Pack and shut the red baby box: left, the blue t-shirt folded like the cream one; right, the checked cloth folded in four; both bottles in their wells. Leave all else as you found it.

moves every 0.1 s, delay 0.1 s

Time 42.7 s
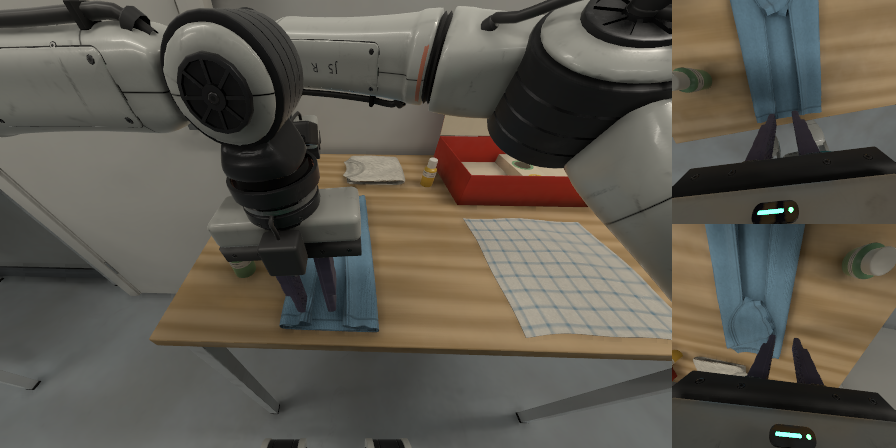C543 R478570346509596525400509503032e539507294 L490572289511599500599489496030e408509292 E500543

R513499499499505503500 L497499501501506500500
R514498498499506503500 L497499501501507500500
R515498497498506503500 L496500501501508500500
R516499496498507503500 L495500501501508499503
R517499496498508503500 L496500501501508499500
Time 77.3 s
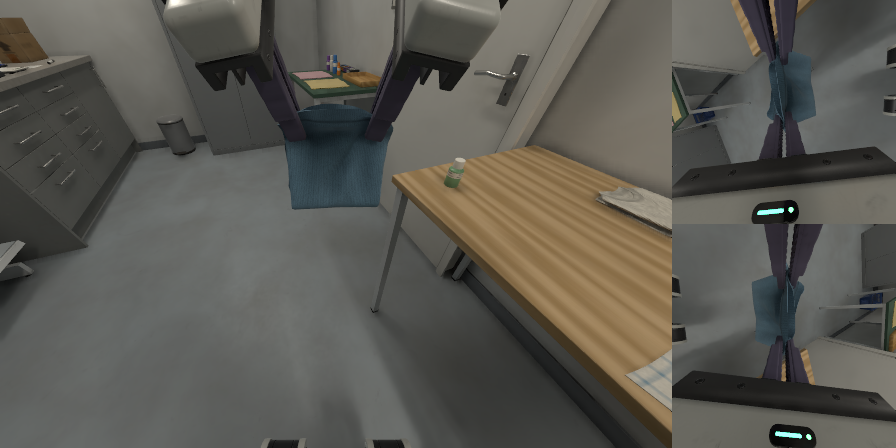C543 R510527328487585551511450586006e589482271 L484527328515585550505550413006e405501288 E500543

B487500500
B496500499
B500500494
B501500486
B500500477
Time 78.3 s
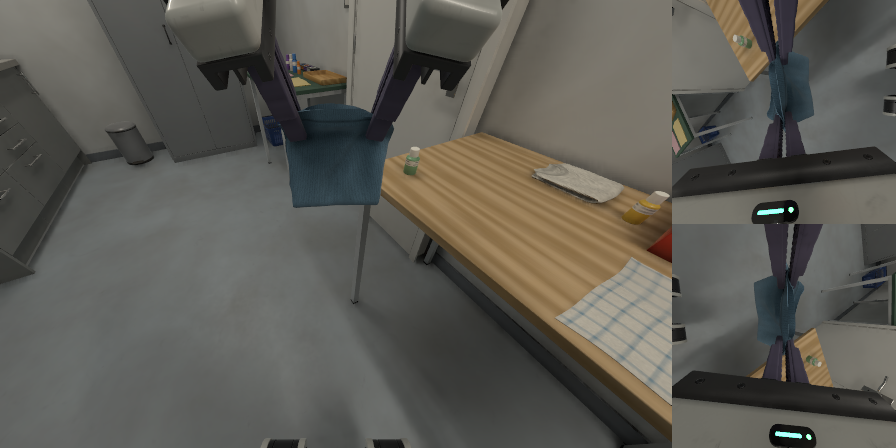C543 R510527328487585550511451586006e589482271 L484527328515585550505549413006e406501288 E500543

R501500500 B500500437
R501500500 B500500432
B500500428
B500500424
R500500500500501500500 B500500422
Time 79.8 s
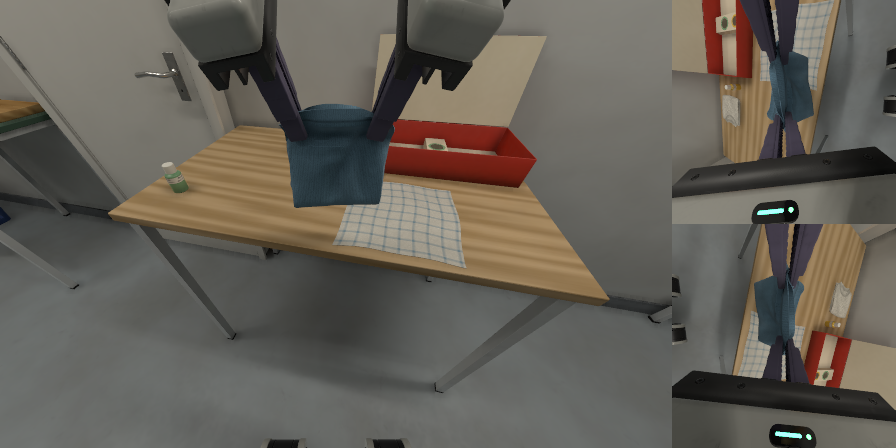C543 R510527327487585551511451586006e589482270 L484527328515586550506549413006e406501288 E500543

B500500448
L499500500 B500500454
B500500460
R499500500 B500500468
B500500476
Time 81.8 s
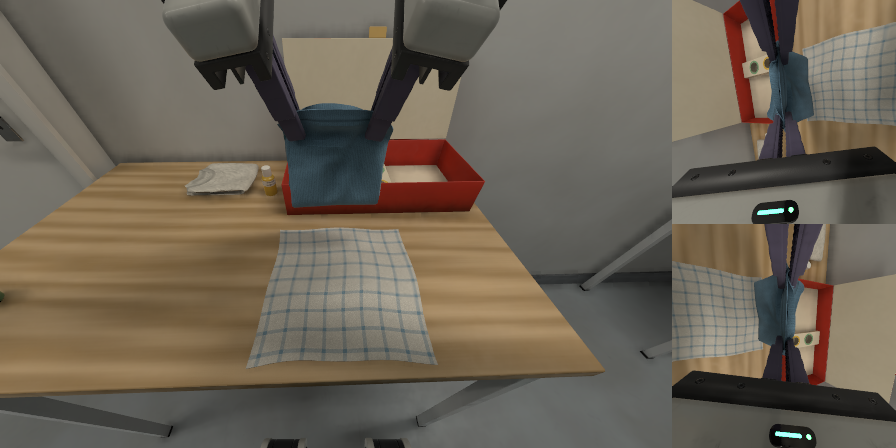C543 R510527327487586550511451586006e589482270 L483527328515586549506549413006e405501287 E500543

hold
hold
hold
hold
hold
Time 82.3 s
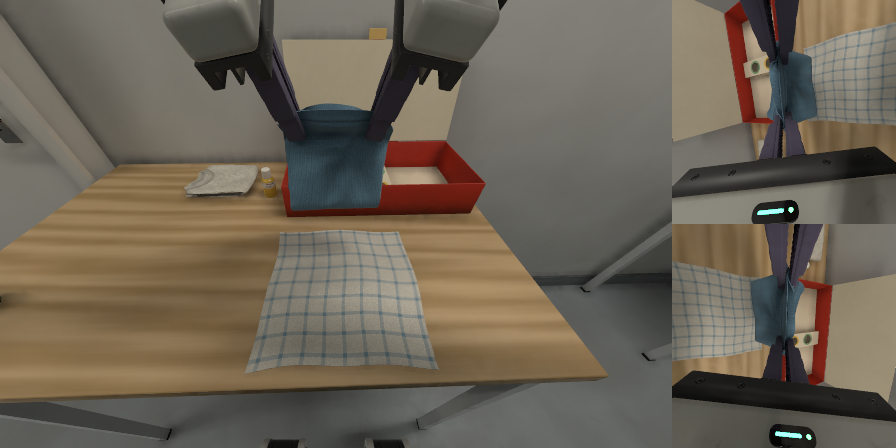C543 R509527327487585551511451586006e589482271 L483527328515585550506549413006e405501287 E500543

hold
R500500501 L500500501
R499500504 L499500504
R499499508501500500500 L499499508501499500500
R499499512501499500500 L498499511
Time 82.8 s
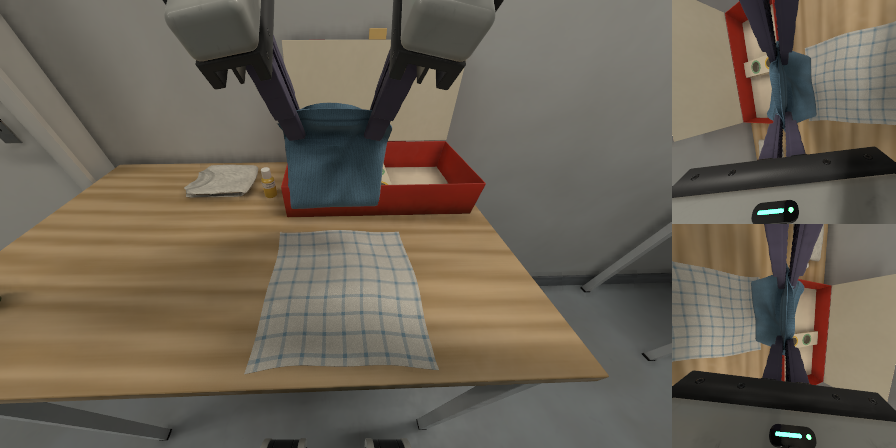C543 R509527329487585551511450586006e588482271 L483527330515585550506550414006e405501288 E500543

R498499513 L498499512501499500500
R498500514501499500500 L498499514501499500500
R498499516 L498499515501499501500
R498499517501499501500 L498499516501499501500
R498500518502499501500 L497499518502498500500
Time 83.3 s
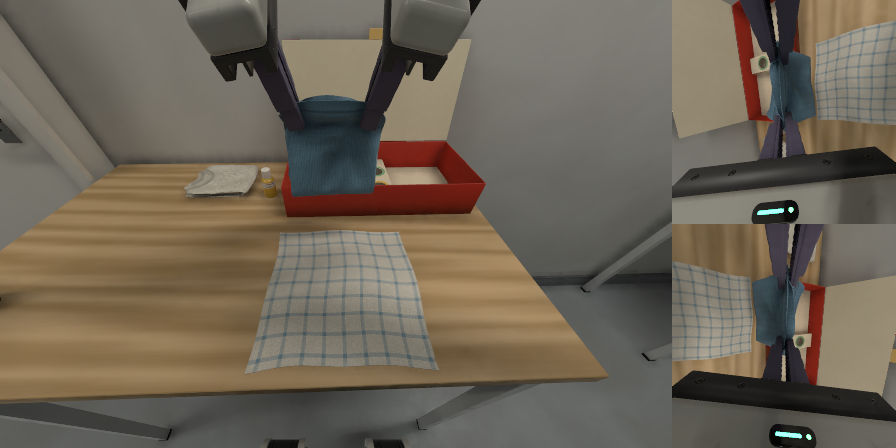C543 R508526338485584552509449586006e586484275 L482526338513585552508551414006e407502289 E500543

R498500519502499500500 L497499519502498500500
R497500520502499500500 L497500519502499500500
R497500521502499500500 L497500521502499500500
R497499522502499500500 L497500522502498500500
R497500523502500501500 L497500522502499500500
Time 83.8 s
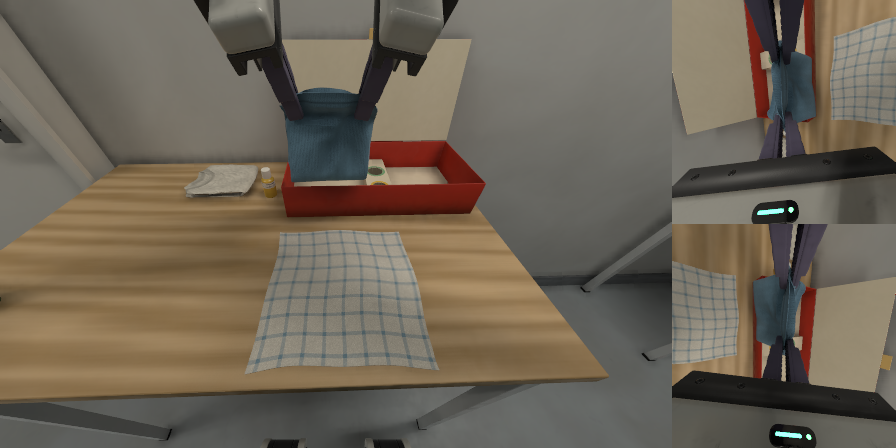C543 R507526349484583554507447584006e582487279 L481526349512583555511554416006e409504290 E500543

R497501524503500501500 L497501523503500501500
R497501524503501500500 L497502524503499501500e502501501
R497502525503501500500 L497503524503499500500
R497503525503501500500 L496503525503500500500
R498504525503501500500e490503506 L497504525503500500500
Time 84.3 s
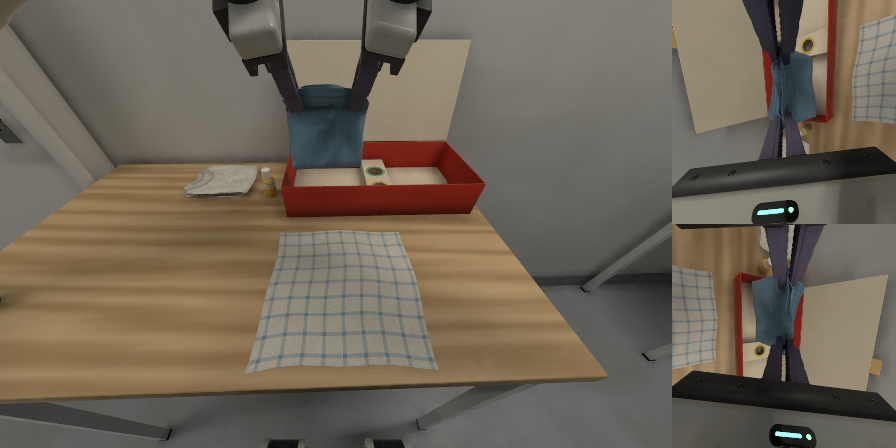C543 R505528363485580558508443582006e577490284 L479528362511580558511557419006e411505292 E500543

R499504524503500500500e491504505 L498504524503500500500
R499505524503500501500e492506507 L499504523503500500500
R499507524503501501500 L499507524503499500500
R499508524503501500500 L499509524503499500500
R499510523503501500500 L499510522503500500500
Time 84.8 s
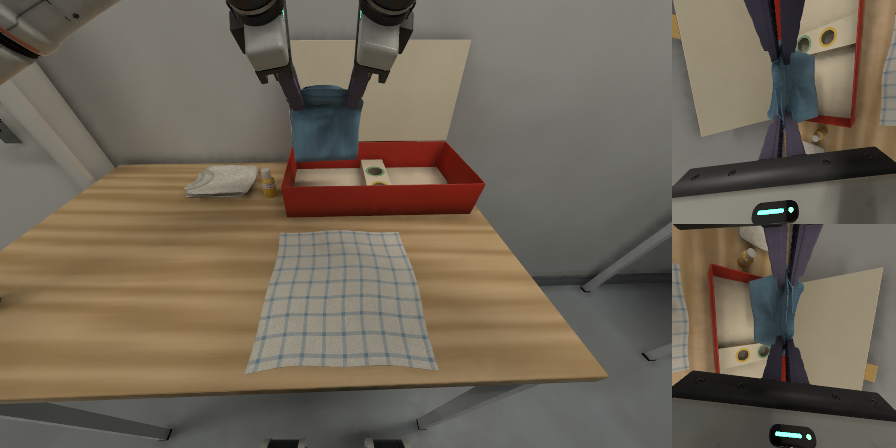C543 R504531376485578561509439579006e571493288 L478531376510578562512561422006e414508294 E500543

R500511522503501500500 L500511521503500500500
R500512521503500500500 L499512521
R499512520503500501500 L499512520503500500500
R499512518 L499513518
R500512516502501500500 L499512516502499501500
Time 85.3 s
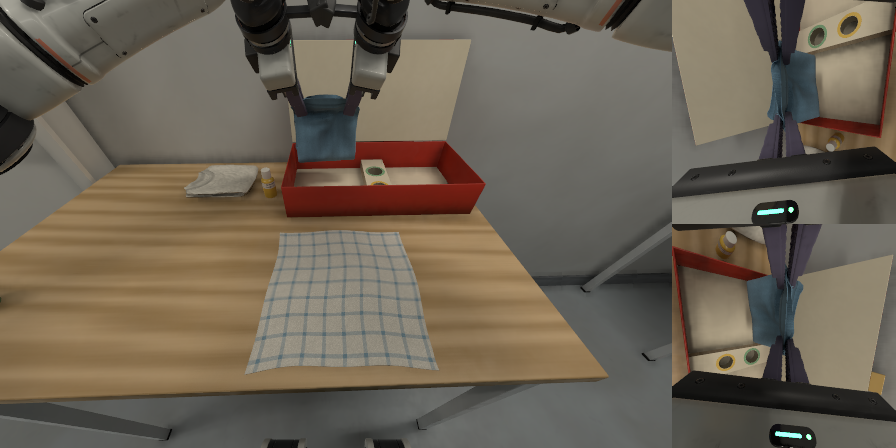C543 R504538387485575564509436577006e567499292 L478538387511575565512564424006e417513297 E500543

R500512515 L500512515
R500513514 L500512513502500500500
R500513513501500500500 L499513512
R500513511 L499514511
R500513510 L500513510
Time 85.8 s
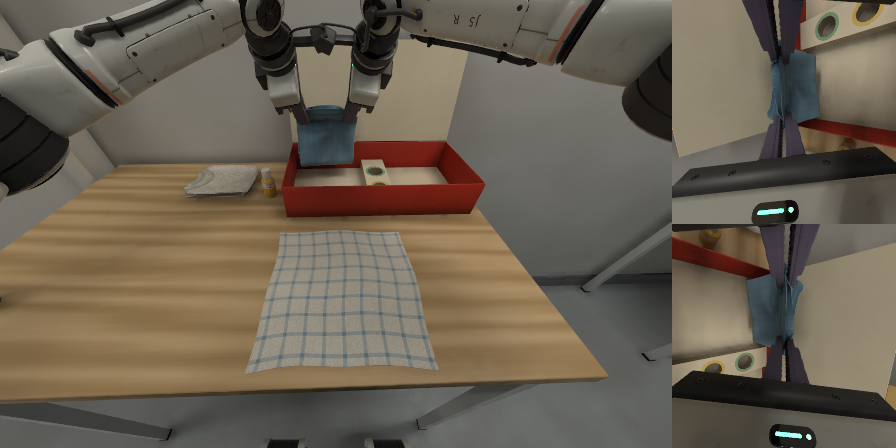C543 R504545395485574565509435576006e564504295 L478545394510574566512565425006e420517299 E500543

R500512509501500500500 L499512509e502503501
R500510507 L499511507501500500500
R500509506501501500500 L500508506
R500505504
R500502501501500500500 L500501501
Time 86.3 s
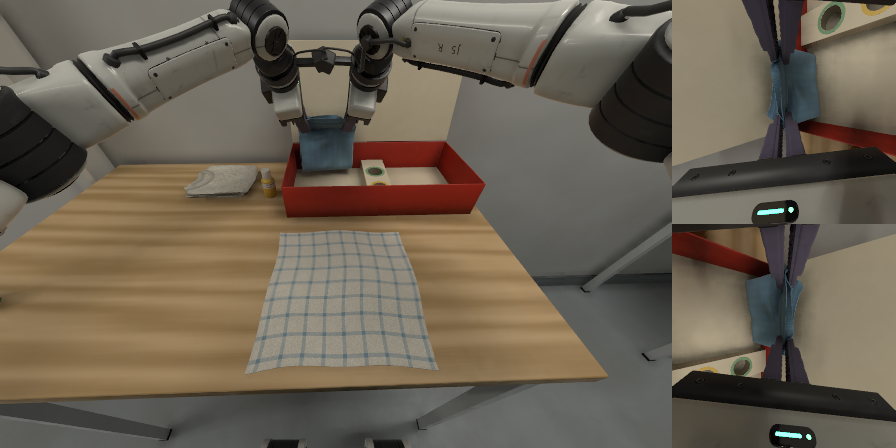C543 R504551399485573566510434575006e562507297 L478551398510574567512566426006e421519299 E500543

hold
hold
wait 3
R500503499 L500503499
R500506498499500500500 L500506498
R500508497 L500508497499500500500
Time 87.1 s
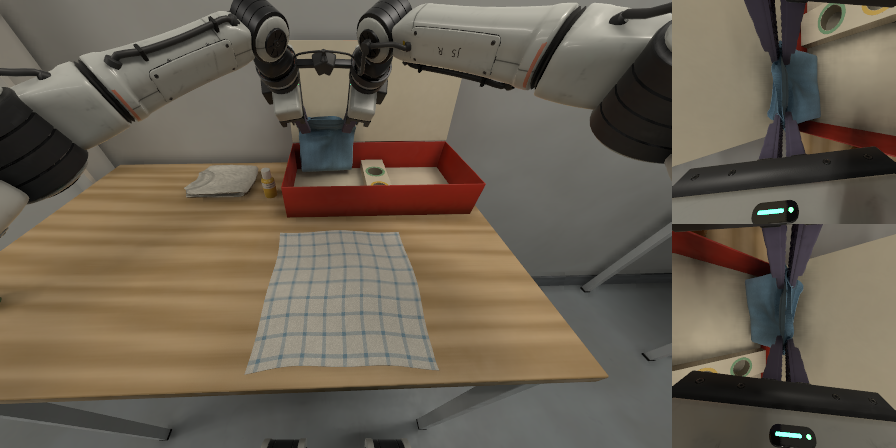C543 R503552398485573566509434575006e563508297 L478552398510574567512566426006e421520299 E500543

R500509496499500500500 L500509496
R501509495499500500500 L500509495499500500500
R501509494499500500500 L499509494498500500500
R500510493498500500500 L500509492498500500500
R500510491497500500500 L501510491498500500500
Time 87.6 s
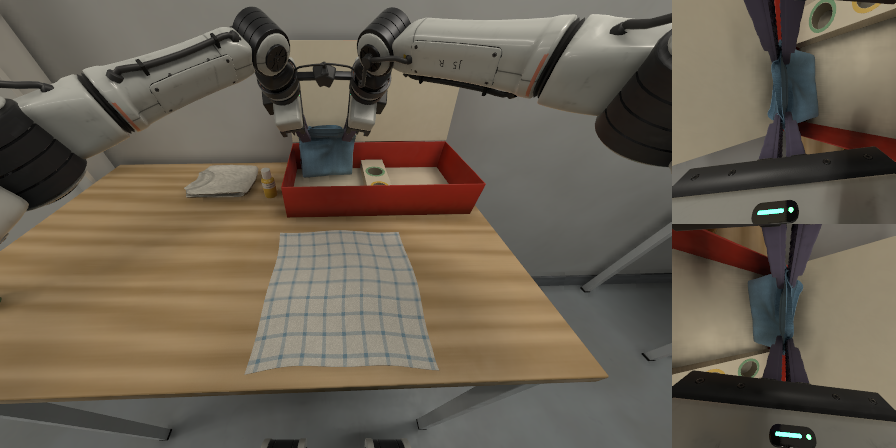C543 R504557395485575565509436576006e565509297 L478557395510575565512564424006e418522299 E500543

R501510489 L500511490498500500500
R501509489498500500500 L500510489497501500500
R500509489497499500500 L500510488497501500500
R500510488496499500500 L500510488497500500500
R501511488496500500500 L500510488497500501500
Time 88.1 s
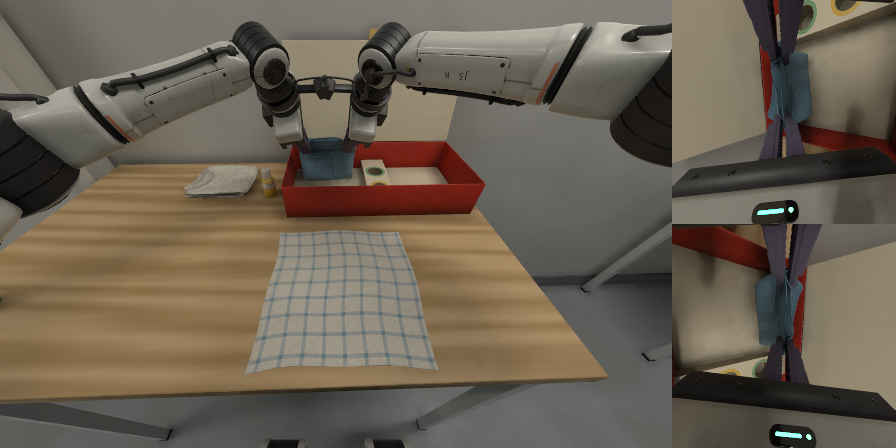C543 R504562390484578561508440580006e569509296 L478562389511578561512560421006e415524299 E500543

R501511488497500500500 L501510488496501500500
R500511488497499500500 L501511488496501500500
R500510488496499500500 L500510488497501500500
R501509488496500500500 L500510488497501500500
R500509488496500500500 L500509488496500500500e497500499
